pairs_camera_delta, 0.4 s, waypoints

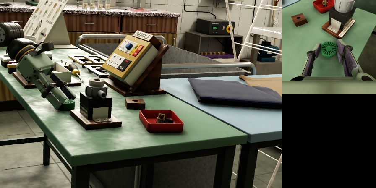R -212 8 1225, 68 72 -15, -41 20 -89, 49. Base. Camera 1167, 8 -96 -25

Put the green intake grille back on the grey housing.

position x=+23 y=-85 z=-39 rotation rx=+0.2 ry=-2.5 rz=-0.6 grip=-8
